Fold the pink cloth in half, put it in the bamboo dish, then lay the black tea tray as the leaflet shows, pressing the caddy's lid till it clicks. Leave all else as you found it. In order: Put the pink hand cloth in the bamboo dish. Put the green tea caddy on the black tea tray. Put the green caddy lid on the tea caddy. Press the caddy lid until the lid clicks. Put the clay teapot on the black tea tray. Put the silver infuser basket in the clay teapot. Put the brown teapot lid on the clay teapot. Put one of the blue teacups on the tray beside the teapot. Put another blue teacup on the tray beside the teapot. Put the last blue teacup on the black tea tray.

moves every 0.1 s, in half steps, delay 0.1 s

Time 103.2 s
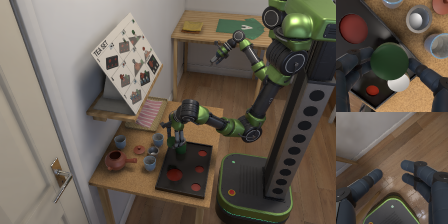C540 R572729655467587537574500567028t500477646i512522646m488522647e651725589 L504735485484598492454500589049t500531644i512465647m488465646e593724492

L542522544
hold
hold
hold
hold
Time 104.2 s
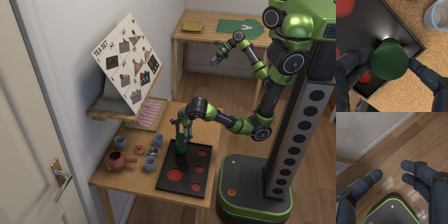C540 R572729655466587537574500567028t500477646i512522646m488522647e651725589 L513741495485598492454500589049t500531644i512465647m488465646e604726496

L502522500
L502514500
hold
hold
L502500500t500481495i500520496m500516497
L502498500t500494499i500507499m500506499
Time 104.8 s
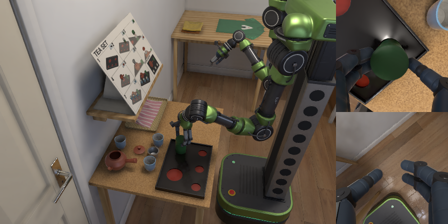C540 R572729655466587537574500567028t500477646i512522646m488522647e651725589 L513745495485598492455500589049t500531644i512465647m488465646e606727496

L500496500t500501500i500499500m500499500
L500492500t500502500i500498500m500498500
L502476500t500502500i500497500m500497500
L500460502t500503500i500496500m500496500
L485456517t500512500i500490500m500490500
L469466533t500511501i500493500m500493500
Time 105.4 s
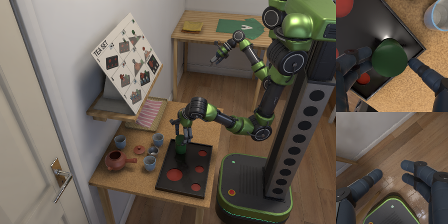C540 R572729655466587537574500567028t500477646i512522646m488522647e651725589 L512740496484598492454500589057t500535645i512461647m488461646e605726496

L460482544i500496500m500496500
L462494541
L475506529
L491516514
L498522504
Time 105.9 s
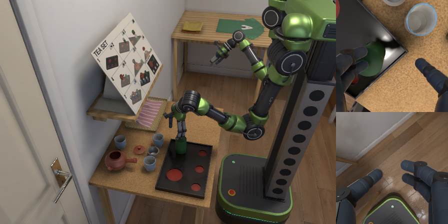C540 R572729655467587537574500567028t500477646i512522646m488522647e651725589 L505739503485598492454500589073t500545646i512455647m488456646e597725496

L502522500
L502520500
L502516500
L502502498m500501502
L502490498
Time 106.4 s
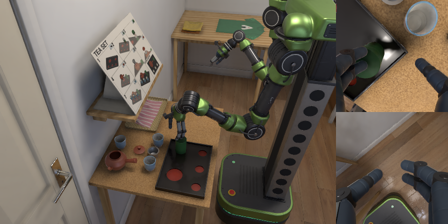C540 R572729655466587537574500567028t500477646i512522646m488522647e651725589 L505740503485598490455502589073t500545646i512455647m488455645e597725496

L502488498m500501503
Lm500501502
Lm500501500
Lm500500499
L502496500
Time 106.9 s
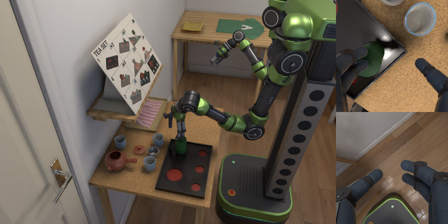C540 R572729655466587537574500567028t500477646i512522646m488522647e651725589 L505738503485598492454500589073t500545646i512455647m488456647e597725496

hold
L492496494500502502500t500509500i500492500m500491500
L473492485498504506500t500517500i500484500m500483500
L447496472494508512500t500521500i500479500m500479500
L420504461493512516500t500517500i500480499m500480499
L404510452491516520500t500513499i500487499
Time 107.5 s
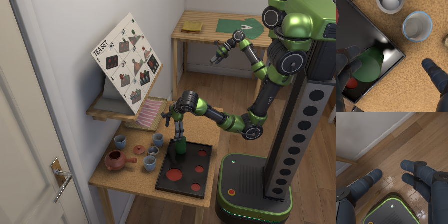C540 R572729655466587537574500567028t500477646i512522646m488522647e651725589 L501738501481598491456500590102t500560646i512441647m488441647e594725496

L396510446491516522500
L394506446491518524500t500504500
L392502446491518526500m500499500
L392502446491518526500
L394508444493518526500
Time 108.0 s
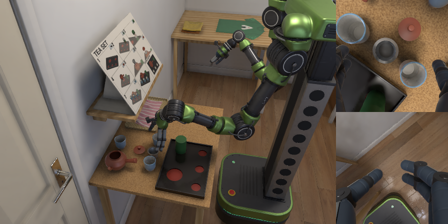C540 R572729655466587537574500567028t500477646i512522646m488522647e651725589 L476740489463592488469500595126t500573646i512428646m488428646e579720491

L394518446493518526500
L398528446493516526500
L408532451495514524500
L426530461497512522500
L451522474497510516500
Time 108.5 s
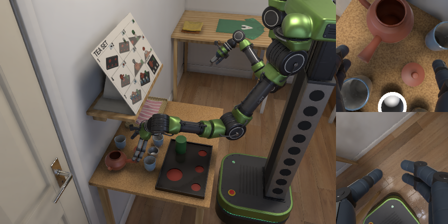C540 R572729655466587537574500567028t500477646i512522646m488522647e651725589 L455744479448585489480500598126t500573646i512428646m488428646e570715487

L475514487
L492504496
hold
hold
L482514499t500496500i500504500m500504500
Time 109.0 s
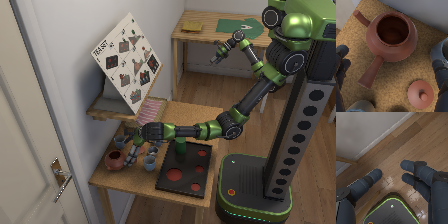C540 R572729655467587537574500567028t500477646i512522646m488522647e651725589 L448747475442581490484500599126t500573646i512428646m488428646e566713485

L464528495t500493502i500506502m500506502
L448538492t500498500i500503500m500503500
L446540490t500493502i500506502m500506502
L450536492t500485503i500513503m500513503
L458530494t500499500i500502500m500501500
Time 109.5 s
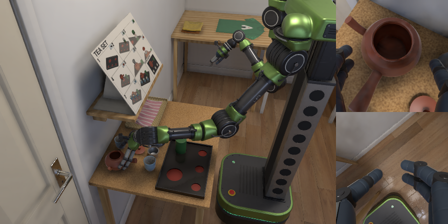C540 R572729655467587537574500567028t500477646i512522646m488522647e651725589 L439754474442581491484500599115t500566647i512435648m488434648e557707483

L472518495t500506497i500495498m500495498
Lt500510497
hold
hold
hold
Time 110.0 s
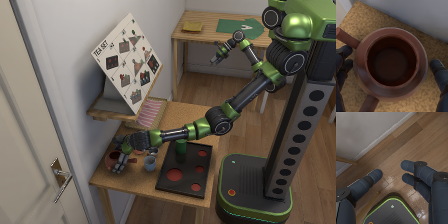C540 R572729655467587537574500567028t500477646i512522646m488522647e651725589 L434757473442581490484500599120t500569646i512432646m488432646e553703482

Lt500496500i500505500m500504500
Lt500488500i500513500m500512500
Lm500512500
Lt500489500i500499500m500512500
Lt500499500i500501500m500500501
Lt500491501i500510501m500506501
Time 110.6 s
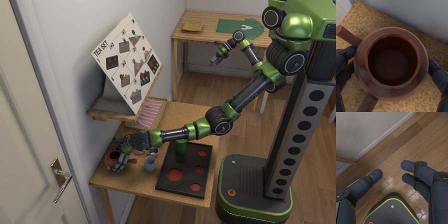C540 R572729655467587537574500567028t500477646i512522646m488522647e651725589 L434757473442581490484500599099t500558646i512440647m488444646e553703482

Lt500480501i500520501m500515501
Lt500471500i500524501m500523501
L504494500500498500500
L510472500500494500500t500470498i500525499m500524499
L520450497500486500500
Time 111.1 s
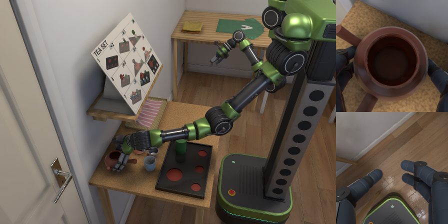C540 R572729655467587537574500567028t500477646i512522646m488522647e651725589 L435757473442581490483500599094t500556646i512444647m488445647e553703482

L536434495500474500500
L552432492500464500500i500525500
L560434490500458500500
L564438490500456502500
L566446488500454500500
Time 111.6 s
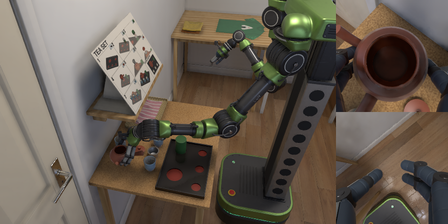C540 R572729655467587537574500567028t500477646i512522646m488522647e651725589 L443745471446581478462500593094t500555646i512444646m488445647e563711485

L570454487500454500500
L573464485500454500500
L575472485498454500500
L579482485498454500500
L581488483498454500500
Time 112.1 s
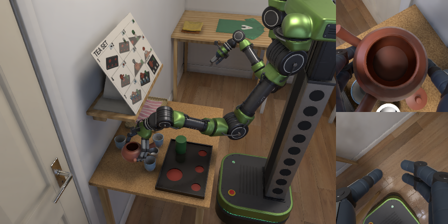C540 R572729655467587537574500567028t500477646i512522646m488522647e651725589 L460736467457581460431500573094t500555646i512444646m488445647e577719491

L585494483500454500500
L585496483500454500500
L583500483500454500500
L583504481498454498500
L581510483498454498500
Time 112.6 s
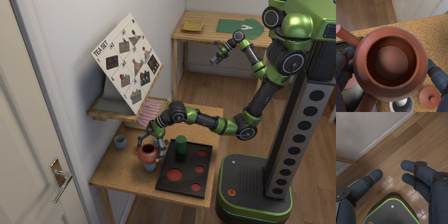C540 R572729655467587537574500567028t500477646i512522646m488522647e651725589 L478736463473581448411499546094t500555646i512444646m488445647e588723494

L579516483498454498500
L577524483500454500500
L575530483500454500500
L573538485500454500500
L569544485498456500500
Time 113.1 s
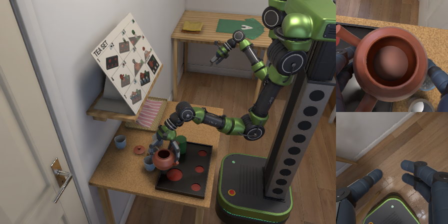C540 R572729655467587537574500567028t500477646i512522646m488522647e651725589 L493741459490581443401500517094t500555646i512444646m488445647e596725495

L558548488498464500500
L544550490500472498500
L526536495500484498500
hold
L504504500
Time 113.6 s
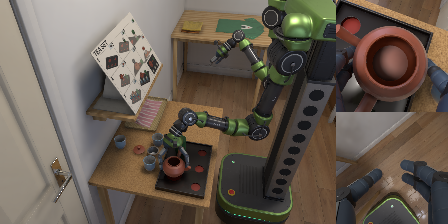C540 R572729655467587537574500567028t500477646i512522646m488522647e651725589 L503751457503581441400500495094t500555646i512444646m488445647e603726496

hold
hold
hold
L502510498
L502522496
L502526496
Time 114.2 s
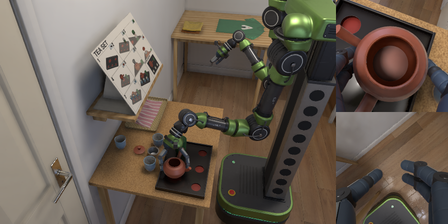C540 R572729655467587537574500567028t500477646i512522646m488522647e651725589 L503752457503581441400500495094t500555646i512444646m488445647e603726496

L502522498
L502514498
hold
hold
hold
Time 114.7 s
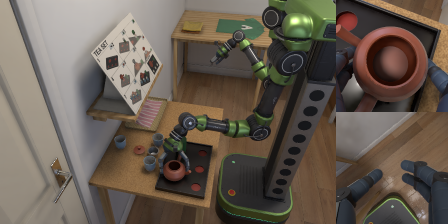C540 R572729655467587537574500567028t500477646i512522646m488522647e651725589 L503756456503581441400500495094t500556645i512444646m488445647e604726496

Lt500485501i500513501m500512501
L502496500t500499500i500500501m500500501
L502494500t500501500i500498500m500498500
L502490500t500502500i500497500m500498500
L502472500t500503500i500497500m500497500
L500450502t500509500i500493500m500493500
L496426506504504502500t500515500i500489500m500486500
L491414514508508502500t500512500i500492500m500489499
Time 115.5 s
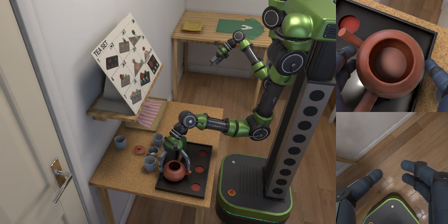C540 R572729655467587537574500567028t500477646i512522646m488522647e651725589 L503752456503581441400500495105t500561645i512438647m488439647e603726496

L481424525514518499500t500505500m500495500
L471444537520526499500m500501500
L464464545524532499500
L462476547526534497500
L460484550528534495500
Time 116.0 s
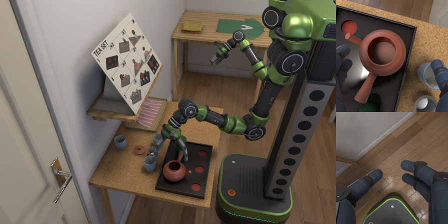C540 R572729655467587537574500567028t500477646i512522646m488522647e651725589 L498738464495588452401500511124t500571646i512430647m488431647e595725495

L458490550528534495500
L458496552528534495500
L460502550526534493500
L462508547526534491500
L462516543526534489500
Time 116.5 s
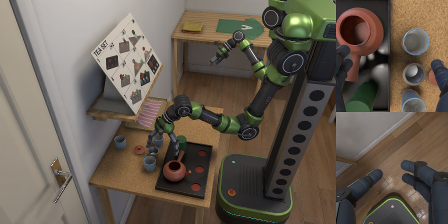C540 R572729655466587537574500567028t500477646i512522646m488522647e651725589 L489737474490595470406500533123t500571646i512430647m488431647e588723494

L464524541526534489500
L465530539526534487500
L469536537524534487500
L471542533521534485500
L477540529520530487500
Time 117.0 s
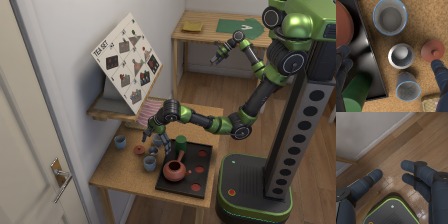C540 R572729655466587537574500567028t500477646i512522646m488522647e651725589 L481744484495599491418501558123t500571646i512430647m488431647e577719491

L481530521516522491500
L490518512510514494500
hold
hold
hold
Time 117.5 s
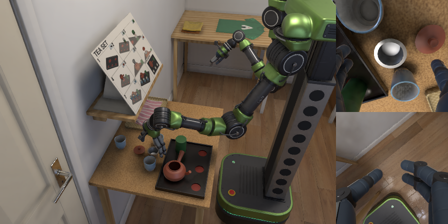C540 R572729655467587537574500567028t500477646i512522646m488522647e651725589 L478749488500600500427500568123t500571646i512430647m488431647e572717490

hold
L502502500t500492500i500508500m500508500
L502506500t500488500i500512500m500511500
L502512502t500489500i500512500m500511500
L502514502t500489500i500511500m500510500
L502516502t500489500i500512500m500510500
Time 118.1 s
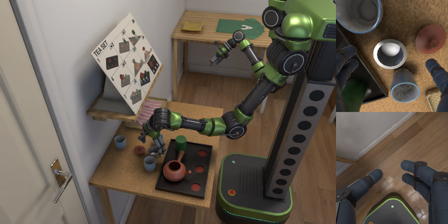C540 R572729655467587537574500567028t500477646i512522646m488522647e651725589 L478751488500600500427500568100t500559646i512442647m488442647e573717490

L502516500t500489500i500512500m500511500
L502516500t500494500i500502500m500503500
L502516500t500497500i500502500m500502500
L504516500t500498500i500503500m500502500
L504514500t500497500m500504500
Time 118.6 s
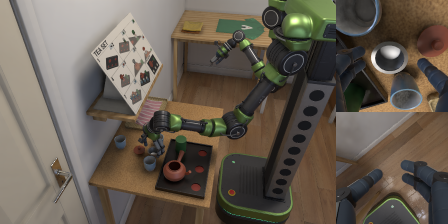C540 R572729655467587537574500567028t500477646i512522646m488522647e651725589 L478754488500600500427500568080t500548646i512452647m488451647e573717490

L502514500i500504500
L502514500t500499500i500501500m500500499
L502514500t500495500i500504500m500503500
L502512500t500499500i500501500m500500499
L502508500t500495500i500504500m500504500
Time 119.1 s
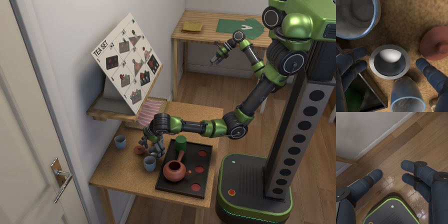C540 R572729655467587537574500567028t500477646i512522646m488522647e651725589 L478758488500600500427500568074t500546646i512456647m488454647e574718490

L502506500t500501500i500499500m500501500
hold
hold
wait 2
Lt500492500i500508500m500508500
Lt500488500i500512500m500512500
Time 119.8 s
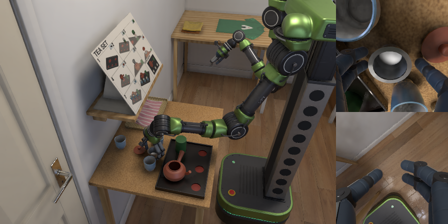C540 R572729655467587537574500567028t500477646i512522646m488522647e651725589 L478759488500600500427500568071t500544646i512456647m488456647e574718490

Li500512500m500512500
Lt500488500i500512500m500512500
Lt500498500i500501500m500501500
Lt500494498i500504499m500504499
Lt500499500i500506500m500505500
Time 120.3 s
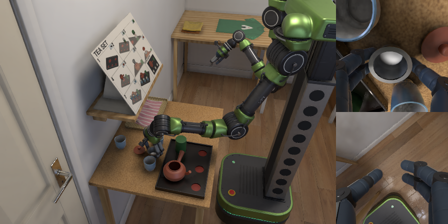C540 R572729655467587537574500567028t500477646i512522646m488522647e651725589 L478759488500600500427500568043t500530646i512470647m488470647e574718490

Lt500499500i500505500m500505500
Lt500499500i500501500m500501500
Lt500494498i500501499m500501499
Lt500491498i500502499m500502499
Lt500493498i500503499m500503499
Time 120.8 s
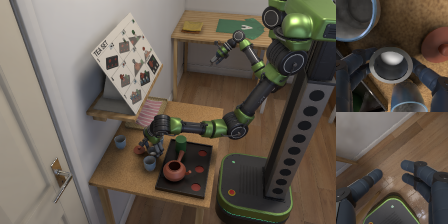C540 R572729655467587537574500567028t500477646i512522646m488522647e651725589 L478759488500600500427500568042t500530645i512471647m488471647e574718490

L504484498t500494499i500505499m500505499
L508460494i500506499m500506499
L517432481
L529410467
L542408450
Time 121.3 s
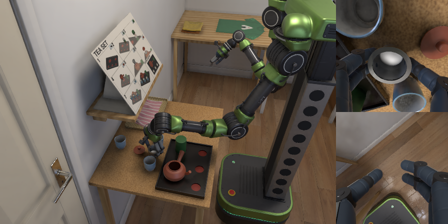C540 R572729655467587537574500567028t500477646i512522646m488522647e651725589 L479754486500600500427500568040t500528645i512471647m488471646e574718490

L556418436500500500500
L567440421
L575462411
L580480405
L580490405
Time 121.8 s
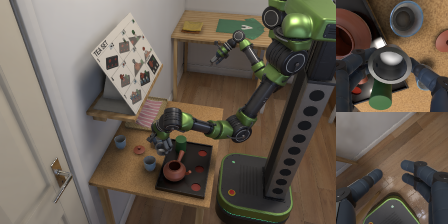C540 R572729655466587537574500567028t500477646i512522646m488522647e651725589 L492738470499600500427499568040t500528645i512471647m488471646e579719484

L571494417
L550498442
L531500467
hold
hold
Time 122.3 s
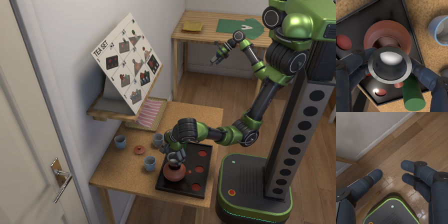C540 R572729655466587537574500567028t500477646i512522646m488522647e651725589 L503737457500600500427500568040t500528645i512471647m488471646e584721481

hold
hold
L502512500
L502524498
L502532498
L502530500
